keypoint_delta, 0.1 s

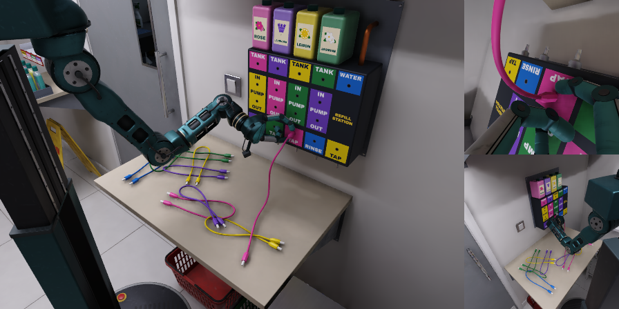R 174 565 929, 95 30 -2, 8 -19 98, 43, tips 0 29 106, 26 15 149, -26 15 149. Base. Camera 1713, -1 56 83, 100 2 0

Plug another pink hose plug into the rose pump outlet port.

R500500500501499505500501495t500500499i496498502m504497502
